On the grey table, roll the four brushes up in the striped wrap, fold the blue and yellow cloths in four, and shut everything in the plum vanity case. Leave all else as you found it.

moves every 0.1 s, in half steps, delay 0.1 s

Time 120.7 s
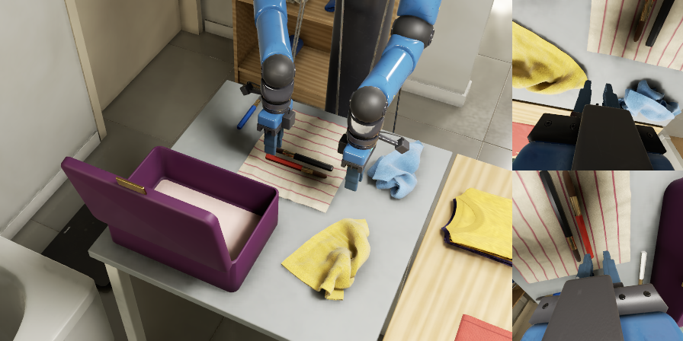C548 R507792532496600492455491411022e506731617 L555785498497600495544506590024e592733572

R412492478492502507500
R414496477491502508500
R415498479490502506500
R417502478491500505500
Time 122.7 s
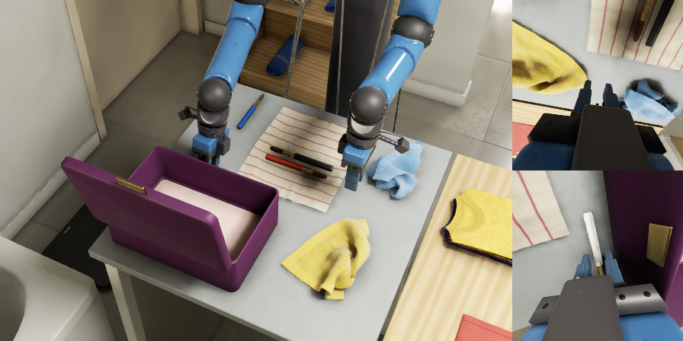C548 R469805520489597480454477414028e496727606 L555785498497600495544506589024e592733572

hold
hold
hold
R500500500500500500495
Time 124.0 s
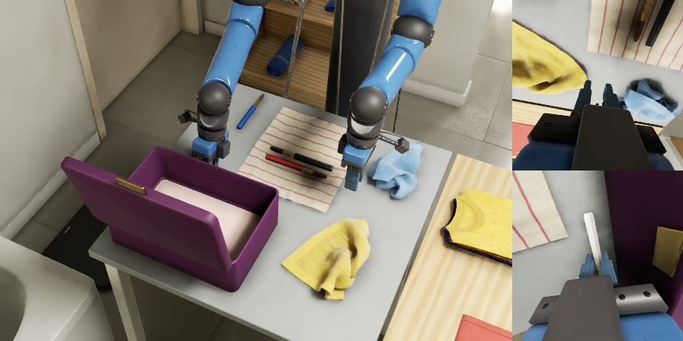C548 R468806520489597480454477414015e495727606 L555785498497600495544506589024e592733572

R500498500500500500495
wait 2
R500500500
hold
R501492502
R502480503
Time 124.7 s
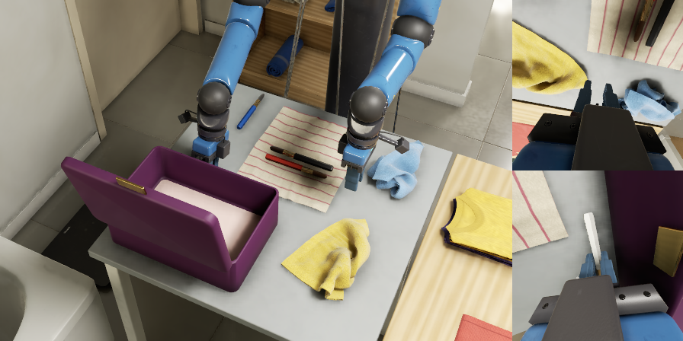C548 R468806520489597480454477414015e495727606 L555785498497600495544506590024e592733572

R512466509
R525450516502500499500
R546452520505500497500
R569468521507500496500
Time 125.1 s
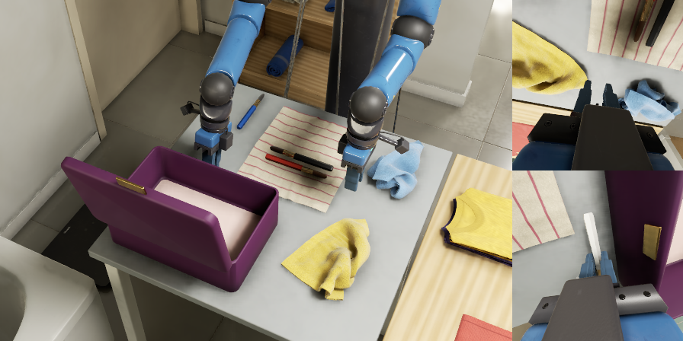C548 R471799522490597480454478414015e497729610 L555785498497600495544506590024e592733572

R582484520509498495500
R587492520510498494500
R588496517510498494500
R588498517510500494500
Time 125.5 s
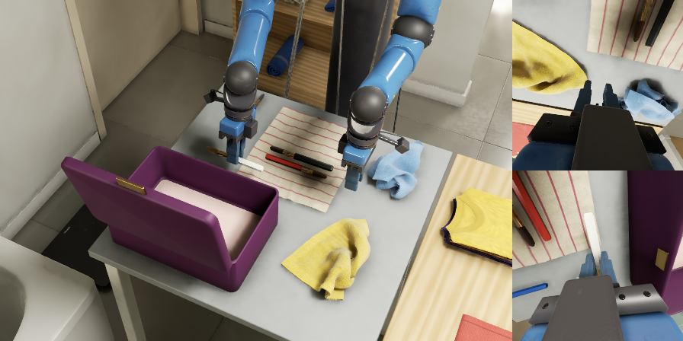C548 R488794526493599486454485412015e502730614 L555785498497600495544506590024e592733572

R589500519510500494500
R587502520508498493500
R587504520508498493500
R587506520510498494500
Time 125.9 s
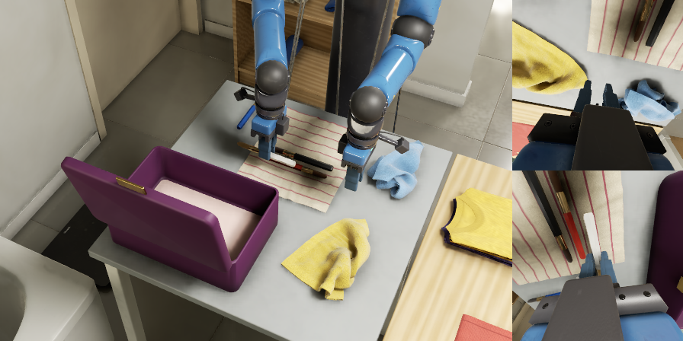C548 R508794531497600493454493411015e506730614 L555785498497600495544506589024e592733572

R578516516509498495500
R556532510504500495500
R535536506503500496500
R515528503
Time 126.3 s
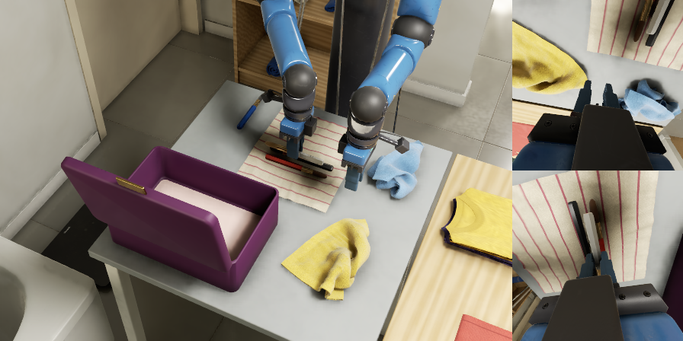C548 R524798534500600499455499411015e510730613 L555785498497600495544506589024e592733572

R504516500
R500506500
hold
hold
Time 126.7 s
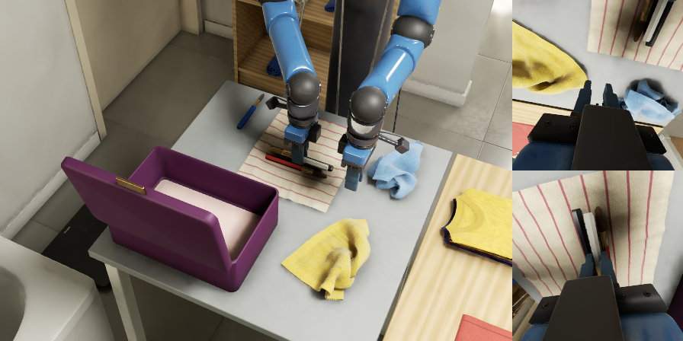C548 R526802534501600500455500411015e511729611 L555785498497600495544506589024e592733572

R500500500500500500515
hold
hold
hold
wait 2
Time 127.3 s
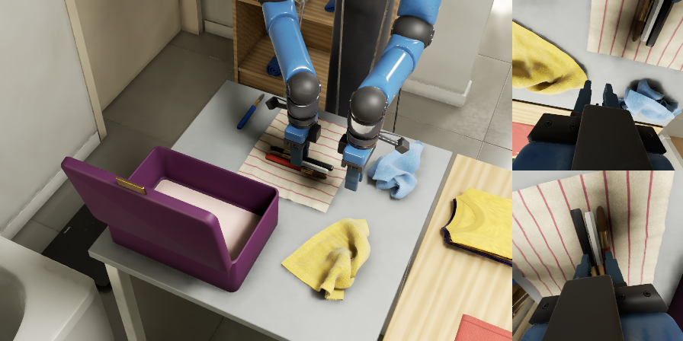C548 R526803534501600500455500411030e511729611 L555785498497600495544506590024e592733572

hold
hold
hold
hold
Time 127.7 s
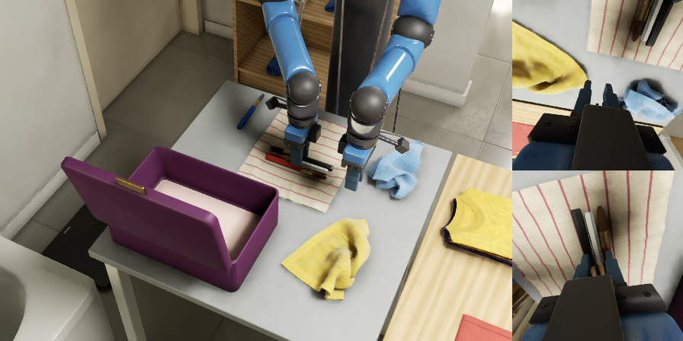C548 R526803534501600500455500411030e511729611 L555785498497600495544506590024e592733572

hold
R499488503500506500500
R496476505500512500500
R489464509500520500500
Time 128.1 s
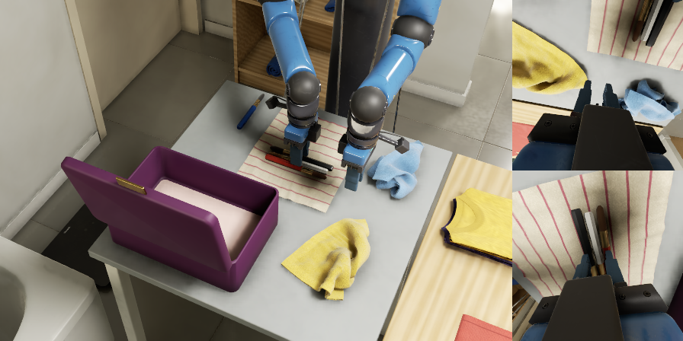C548 R526802534501600500454500411030e510730612 L555785498497600495544506590024e592733572

R484458516500528500500
R481466527500532500500
R477482536500532500500
R476492539500534500500
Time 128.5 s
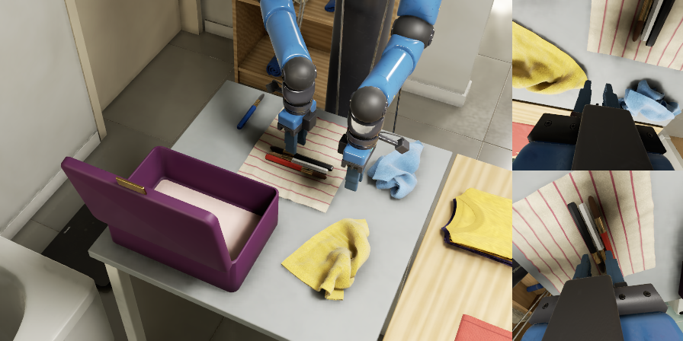C548 R523794538501600499437500422030e509731617 L555785498497600495544506590024e592733572

R476496539501534502500
R474498540503534501500
R474498540502534499500
R476500539500534500500
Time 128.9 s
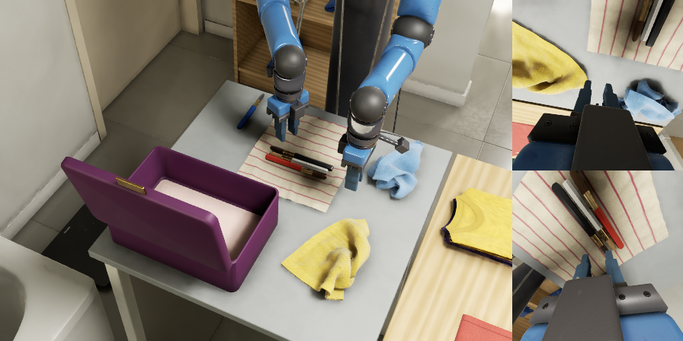C548 R517792547500600500419500441030e507733626 L555785498497600495544506589024e592733572

R477502540500534500500
R475502541500534500500
R474502540500534500500
R476502539500532500500
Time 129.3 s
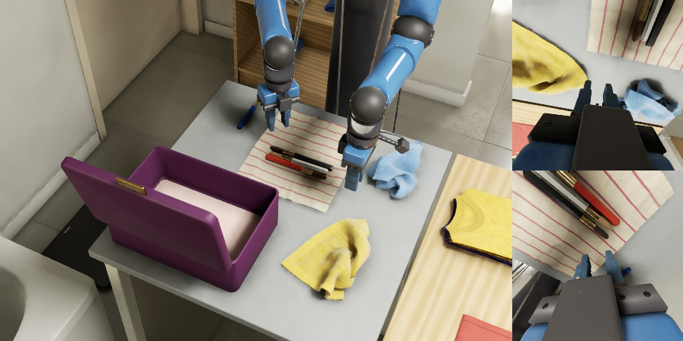C548 R512793556501600500407500464030e505734636 L555785498497600495544506589024e592733572

R477504540500532500500
R475504541500534500500
R475504541500534500500
R477504540501534502500
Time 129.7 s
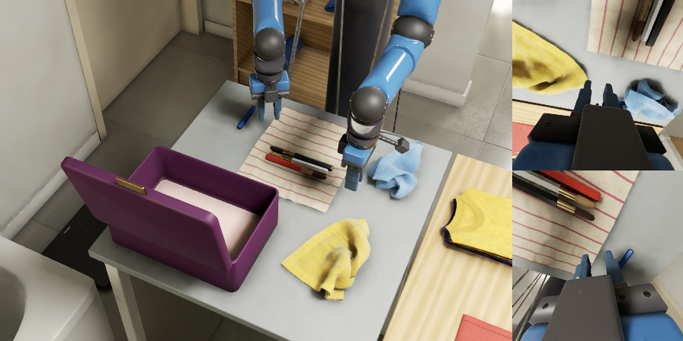C548 R506793565501600499401501489030e505734645 L555785498497600495544506590024e592733572

R474506540501534502500
R475508541500534500500
R475510541500534500500
R475514541500534500500
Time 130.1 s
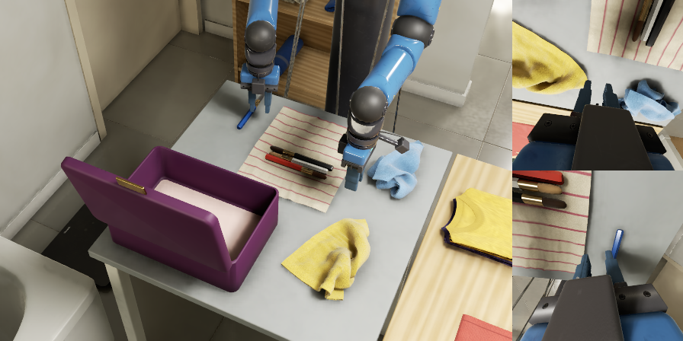C548 R501795574500600499401500516030e506733654 L555785498497600495544506589024e592733572

R478522538500532500500
R484536529500526500500
R490548519500520500500
R496544509500512500500
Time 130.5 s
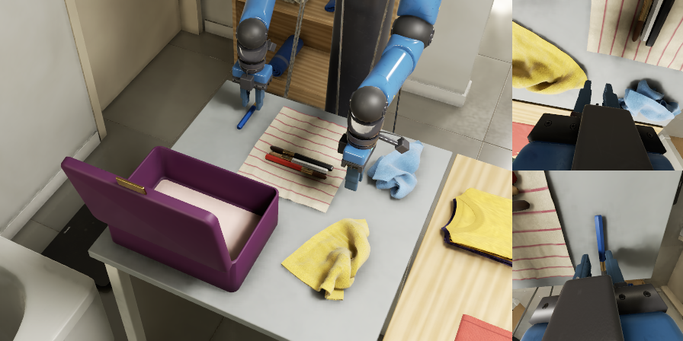C548 R496800582501600499408501539030e508732660 L555785498497600495544506589024e592733572

R499528503500506500500
R500512500
hold
hold
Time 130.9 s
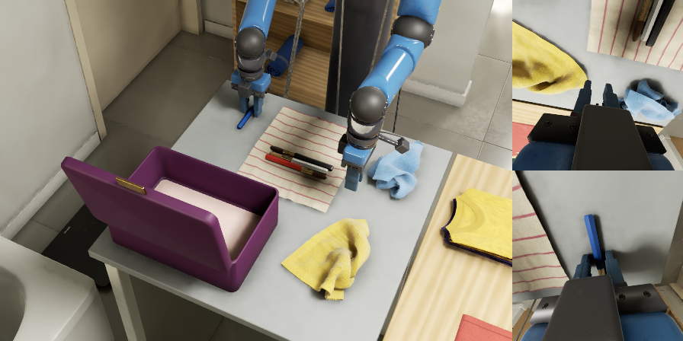C548 R495807583501600499411501545030e509732660 L555785498497600495544506590024e592733572

R500500500500500500495
hold
R500500500500500500495
R500498500500500500495
hold
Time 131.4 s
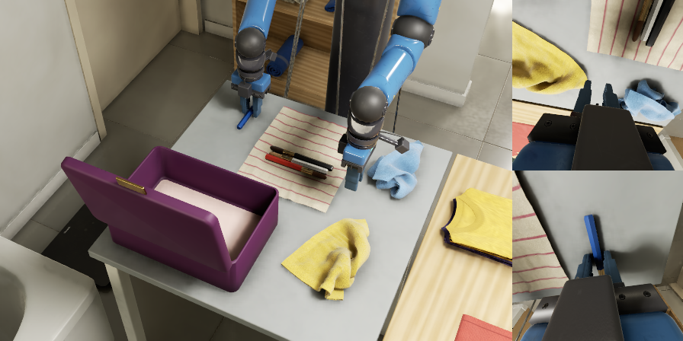C548 R495807583501600499411501545025e509732660 L555785498497600495544506589024e592733572

R501500502500500500495
hold
R500500500
R500500500500500500495
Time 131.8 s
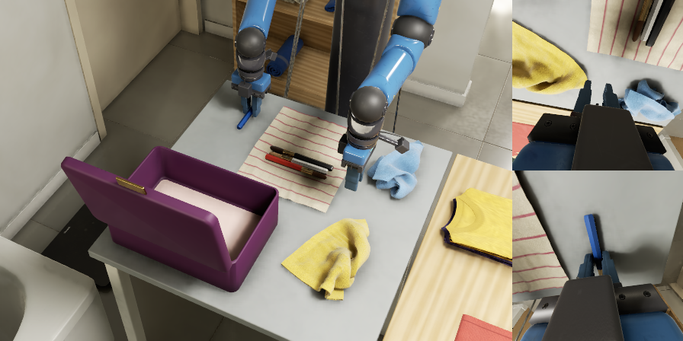C548 R495807583501600499411501545020e509732660 L555785498497600495544506589024e592733572

hold
R500500500500500500495
hold
R500498500500500500495
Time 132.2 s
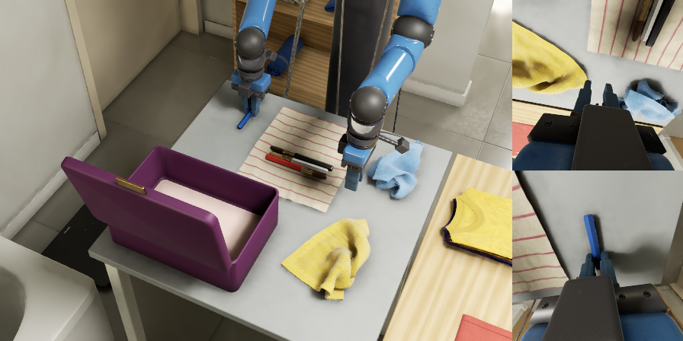C548 R495807583501600499411501545014e509732660 L555785498497600495544506589024e592733572

hold
R500500500
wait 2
R499486498500496500500
R500470496500490500500
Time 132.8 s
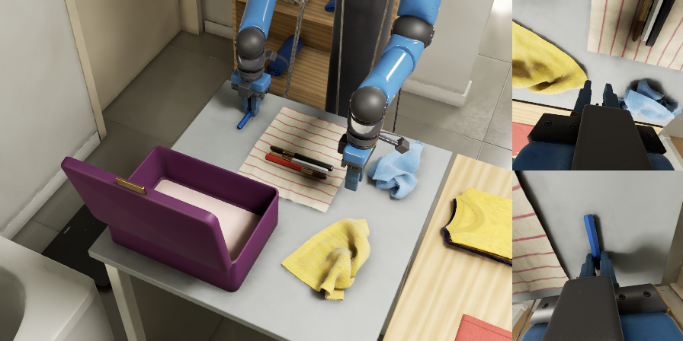C548 R495807583501600499410501545014e509732660 L555785498497600495544506589024e592733572

R506454490501482502500
R511446482501474502500
R516458471500468500500
R521476463502466499500
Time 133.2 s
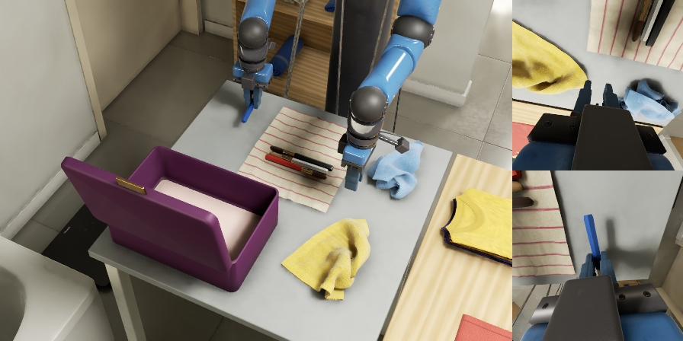C548 R497797580500600499404500530014e508732660 L555785498497600495544506589024e592733572

R522486462502466499500
R524492461500466500500
R524494461499466498500
R523496460499466498500
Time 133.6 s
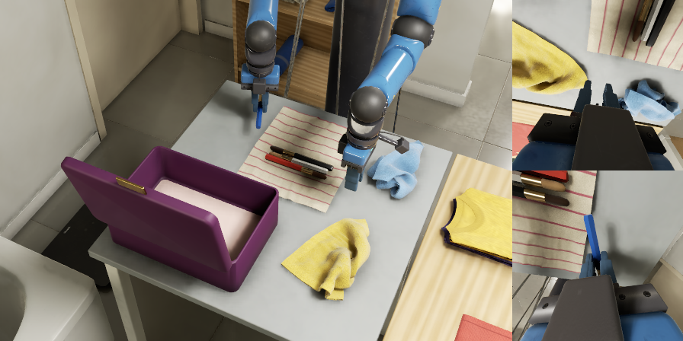C548 R502794571500600500400500503014e506733652 L555785498497600495544506590024e592733572

R523496460500466500500
R524498461500466500500
R524498461500466500500
R523498460498468501500
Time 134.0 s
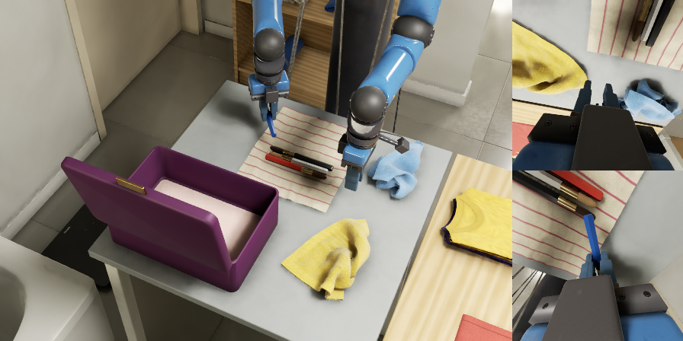C548 R507793562500600500403500477014e505734643 L555785498497600495544506589024e592733572

R524500461500468500500
R524500461500466500500
R524500461499466498500
R524500461499466498500
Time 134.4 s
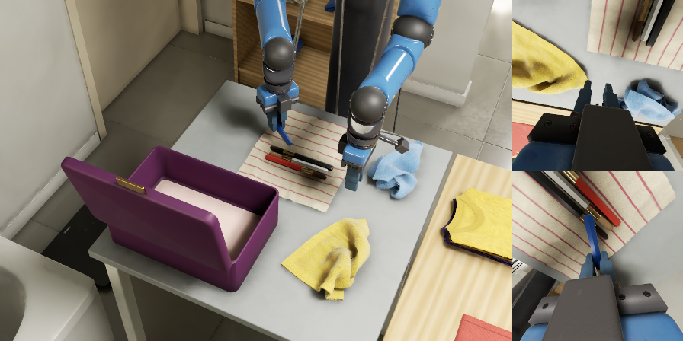C548 R512793553500600500412500453014e505734634 L555785498497600495544506589024e592733572

R523500460500466500500
R525500459498466501500
R525502459498466501500
R526504460500466500500
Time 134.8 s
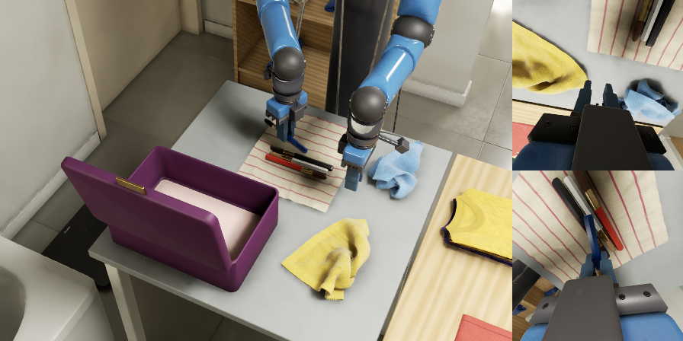C548 R518794544500600500427500431014e507733625 L555785498497600495544506590024e592733572

R525506459500466500500
R523510460499468498500
R520520466499472498500
R516530475500478500500
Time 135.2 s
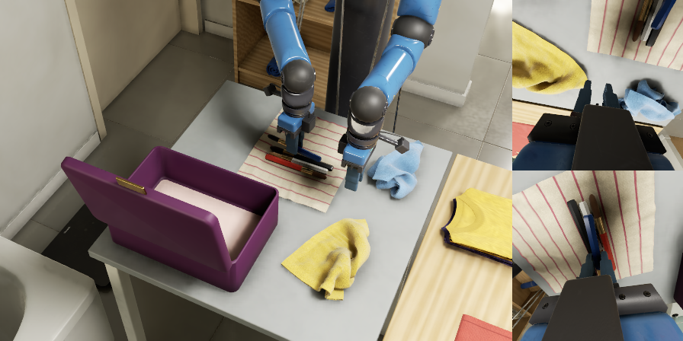C548 R523796536501600500447500415014e509731615 L555785498497600495544506589024e592733572

R510530485500486500500
R503524494498494501500
R502512499498498501500
hold
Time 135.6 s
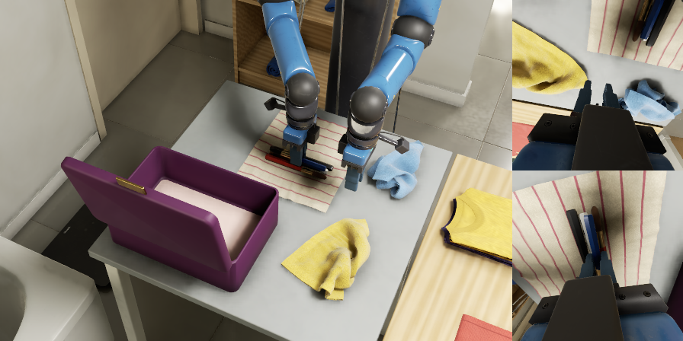C548 R525802533500600500455500411014e511729610 L555785498497600495544506589024e592733572

hold
hold
R500500500500500500518
hold
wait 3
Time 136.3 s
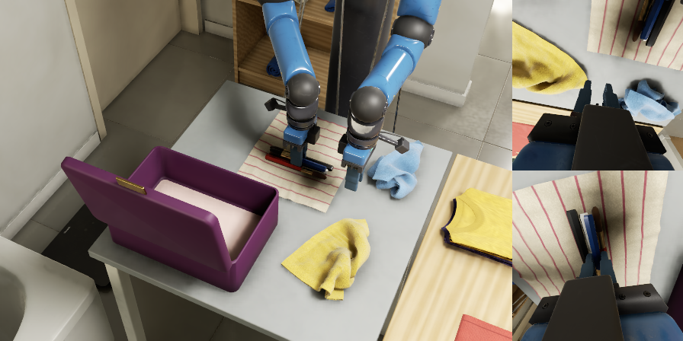C548 R525802533500600500455500411016e511729610 L555785498497600495544506590024e592733572

hold
hold
hold
hold
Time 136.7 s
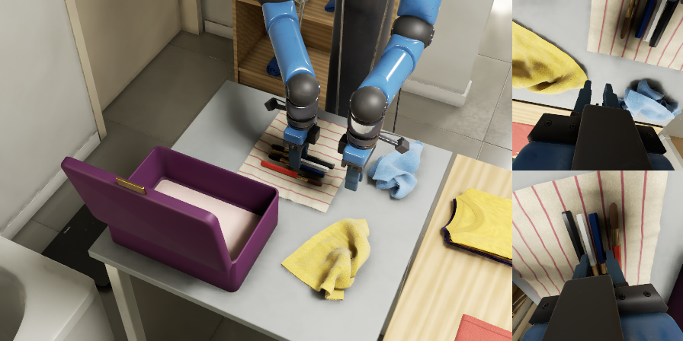C548 R525802533500600500455500411032e511729610 L555785498497600495544506590024e592733572

hold
hold
hold
hold
R493490499 L492506502502500499507
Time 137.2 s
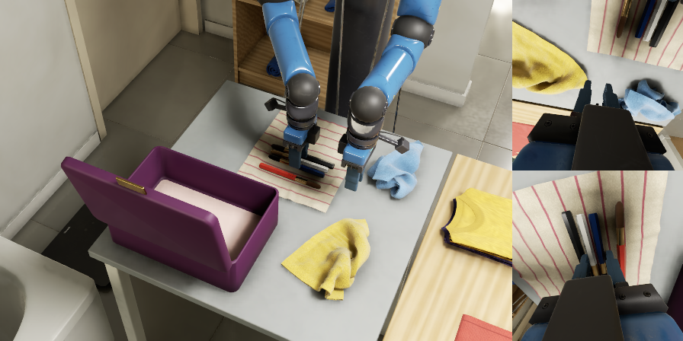C548 R525802533500600500455500411032e511729610 L555785498497600495544506589024e592733572

R483478498 L480512505505500497500
R464468493 L460522506507500496500
R447464486 L445532508506500494500
R433476474502500499500 L441536510
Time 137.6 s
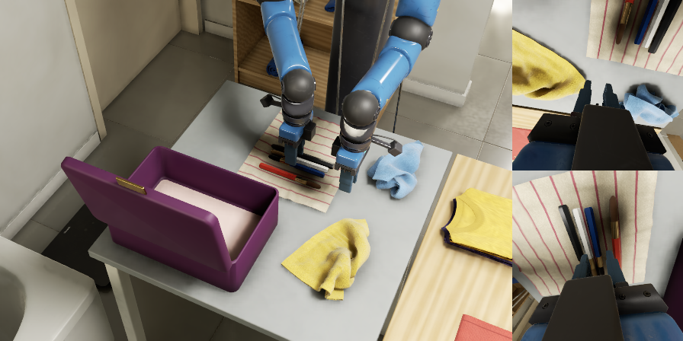C548 R521798532500600500455500411032e509729611 L550788499499600498544502590024e589732570

R427496463 L442532512502500499500
R426510459 L444532511
R431518458 L449534510
R447528467 L461538508
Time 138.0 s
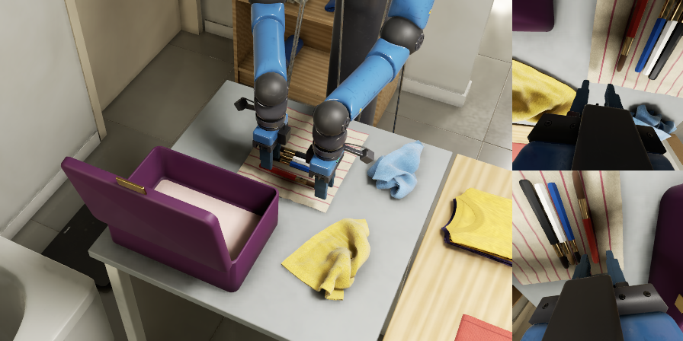C548 R505796525501600500455501411032e505726603 L537796501501600500544500590031e583730566

R465536478 L474540507
R482532489 L487530505
R495524496 L495520503
R500518500 L498514501
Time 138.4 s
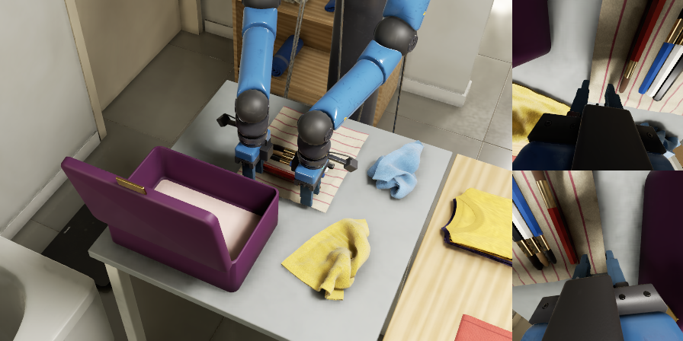C548 R497803519501600501455501411032e502723596 L531804503501600500544499590031e580729563

R501514502 L500514500
R500512500 L500512500
R502508499 L500508500
R500504500 L500504500
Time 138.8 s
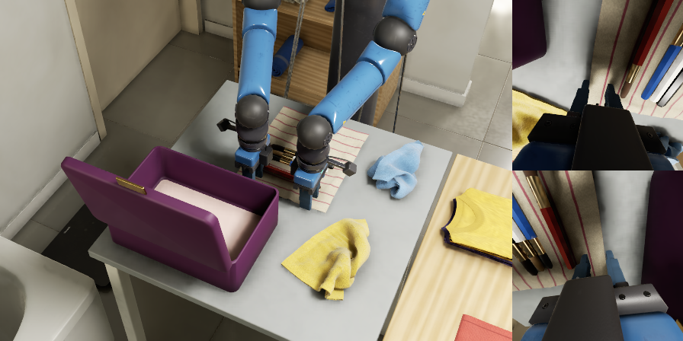C548 R497807519501600500455501411032e502722594 L531807503501600500544500590031e579729563

hold
hold
hold
hold
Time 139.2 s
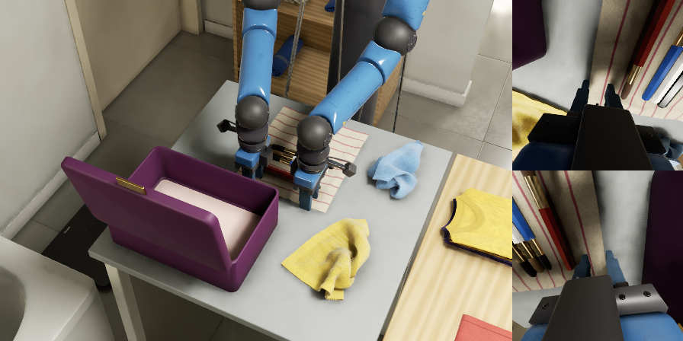C548 R497807519501600500455500411032e502722594 L531807503500600500544500590031e579729563

hold
R500502500500500500493 L501502502500500500493
hold
hold
L502502499502500499504
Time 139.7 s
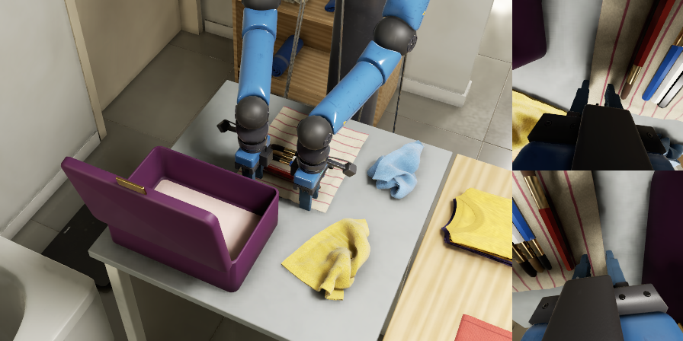C548 R497807519501600500455501411028e502721594 L531807503500600500544500590030e579729563

R500502500500500500493
R500502500500500500493 L500502500500500500493
R500502500498500501493
R500502500498500501493
